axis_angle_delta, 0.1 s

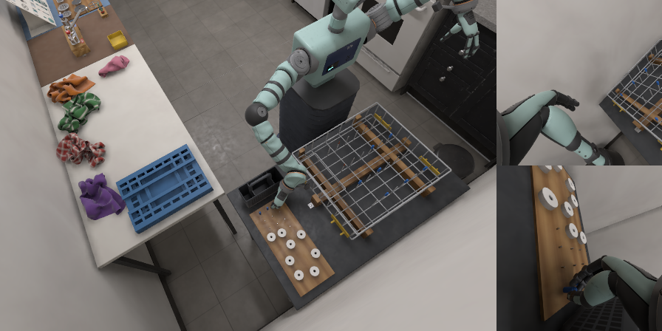R 432 -588 895, -30 -17 -94, 50 -87 0, 5, tips 13 30 104, 20 48 105, 5 47 105. L 437 150 1366, 0 0 -100, -100 0 0, 81, tips 13 10 103, 18 -89 104, 3 -90 105. Base. Camera 773 -806 2101, -42 16 -89, 52 85 -10

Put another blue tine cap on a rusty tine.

right position: 0.0 0.0 0.0; rotation: 0.22 0.06 -0.97 0.2; gripper: 0.0; thumb: 0.0 0.4 -0.1; index: -0.1 -0.3 -0.1; middle: 0.0 -0.3 -0.1
left position: 0.0 0.0 0.0
base: 0.0 0.0 0.0
